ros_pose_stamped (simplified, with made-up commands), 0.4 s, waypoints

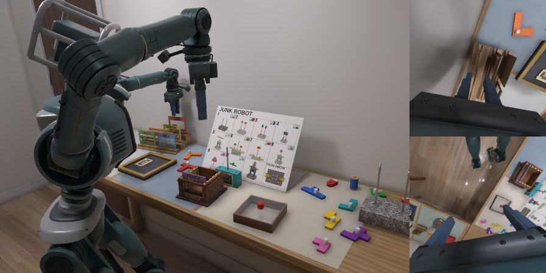R 377 -177 451, 0 0 -100, 0 100 0, 110. L 265 733 184, 2 5 -100, -53 -85 -6, 27. Base. Camera 354 -1004 682, 3 94 -35, 100 -6 -6
right_pose: {position: {x: 0.3773, y: -0.1766, z: 0.4513}, orientation: {x: 0.000, y: 1.000, z: 0.000, w: 0.000}}
right_gripper: {position: 0.1100}
left_pose: {position: {x: 0.2650, y: 0.7331, z: 0.1836}, orientation: {x: -0.961, y: 0.276, z: -0.001, w: 0.028}}
left_gripper: {position: 0.0267}
base: {forward: 0.0000, left: 0.0000, turn_left: 0.000}

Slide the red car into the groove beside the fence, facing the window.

right_pose: {position: {x: 0.3774, y: -0.1768, z: 0.4511}, orientation: {x: 0.000, y: 1.000, z: 0.000, w: 0.000}}
left_pose: {position: {x: 0.2644, y: 0.7345, z: 0.1529}, orientation: {x: -0.962, y: 0.272, z: -0.009, w: 0.026}}
base: {forward: -0.0001, left: -0.0002, turn_left: 0.000}
